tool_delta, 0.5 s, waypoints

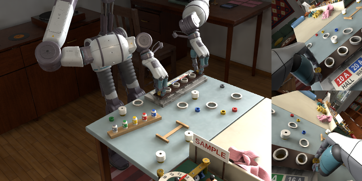R 70 826 1391, 1 100 0, 44 -1 -90, 8, tips 19 38 153, 24 76 155, 9 55 78. L 296 826 1599, 0 100 -1, -54 1 84, 8, tips 22 -37 153, 27 -74 155, 9 -56 79. Base. Camera 1673, -3 51 86, 100 6 0

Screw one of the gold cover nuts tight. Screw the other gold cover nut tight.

R500498500500500501492t508523493i504476491m500500500 L500501499500500514492t503477493i502525490m500500500 B500500500
